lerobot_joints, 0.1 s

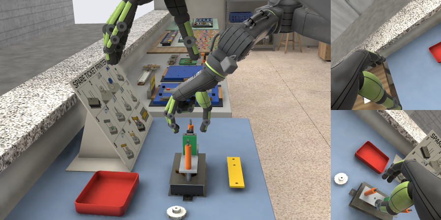R joints 108 55 -108 117 62 -69 73, 499 -215 178, 0 0 -100, 100 -6 0, 49, tips 15 15 124, 24 78 125, 6 79 125, -10 40 66, -21 39 59. L joints 111 21 -74 80 -106 98 -124, 551 67 409, 0 0 -100, -100 0 0, 96, tips 15 12 123, 21 -106 124, 4 -106 125, -13 -107 122, -28 -104 102. Torso joints 417. Base. Camera 503 619 513, 6 -94 -33, -100 -5 -3
{"right_j1.pos": 107.7, "right_j2.pos": 54.5, "right_j3.pos": -107.8, "right_j4.pos": 117.4, "right_j5.pos": 61.8, "right_j6.pos": -68.8, "right_j7.pos": 73.4, "right_grip.pos": 51, "right_thumb_x.pos": 14.8, "right_thumb_y.pos": 14.7, "right_thumb_z.pos": 124.1, "right_index_x.pos": 23.8, "right_index_y.pos": 78.4, "right_index_z.pos": 125.1, "right_middle_x.pos": 6.3, "right_middle_y.pos": 78.6, "right_middle_z.pos": 125.0, "right_ring_x.pos": -10.2, "right_ring_y.pos": 39.9, "right_ring_z.pos": 65.9, "right_little_x.pos": -21.2, "right_little_y.pos": 39.1, "right_little_z.pos": 59.5, "left_j1.pos": 111.4, "left_j2.pos": 20.6, "left_j3.pos": -73.7, "left_j4.pos": 79.8, "left_j5.pos": -106.4, "left_j6.pos": 97.7, "left_j7.pos": -124.1, "left_grip.pos": 100, "left_thumb_x.pos": 15.1, "left_thumb_y.pos": 12.0, "left_thumb_z.pos": 123.1, "left_index_x.pos": 21.1, "left_index_y.pos": -105.6, "left_index_z.pos": 124.2, "left_middle_x.pos": 4.0, "left_middle_y.pos": -106.2, "left_middle_z.pos": 125.3, "left_ring_x.pos": -12.6, "left_ring_y.pos": -106.9, "left_ring_z.pos": 121.5, "left_little_x.pos": -28.2, "left_little_y.pos": -104.4, "left_little_z.pos": 102.2, "t1.pos": 417.3, "forward.pos": 0.0, "left.pos": 0.0, "turn_left.pos": 0.0}

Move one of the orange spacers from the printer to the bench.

{"right_j1.pos": 105.0, "right_j2.pos": 53.7, "right_j3.pos": -108.9, "right_j4.pos": 116.6, "right_j5.pos": 58.7, "right_j6.pos": -66.8, "right_j7.pos": 74.8, "right_grip.pos": 51, "right_thumb_x.pos": 14.8, "right_thumb_y.pos": 14.3, "right_thumb_z.pos": 124.1, "right_index_x.pos": 23.8, "right_index_y.pos": 78.5, "right_index_z.pos": 125.1, "right_middle_x.pos": 6.3, "right_middle_y.pos": 78.7, "right_middle_z.pos": 125.0, "right_ring_x.pos": -10.3, "right_ring_y.pos": 39.8, "right_ring_z.pos": 65.8, "right_little_x.pos": -21.6, "right_little_y.pos": 38.9, "right_little_z.pos": 59.7, "left_j1.pos": 111.5, "left_j2.pos": 20.5, "left_j3.pos": -73.6, "left_j4.pos": 79.7, "left_j5.pos": -106.4, "left_j6.pos": 97.8, "left_j7.pos": -124.1, "left_grip.pos": 100, "left_thumb_x.pos": 15.0, "left_thumb_y.pos": 12.0, "left_thumb_z.pos": 123.1, "left_index_x.pos": 21.1, "left_index_y.pos": -105.6, "left_index_z.pos": 124.2, "left_middle_x.pos": 4.0, "left_middle_y.pos": -106.2, "left_middle_z.pos": 125.3, "left_ring_x.pos": -12.6, "left_ring_y.pos": -106.9, "left_ring_z.pos": 121.5, "left_little_x.pos": -28.2, "left_little_y.pos": -104.4, "left_little_z.pos": 102.2, "t1.pos": 416.9, "forward.pos": -0.1, "left.pos": 0.0, "turn_left.pos": 0.0}
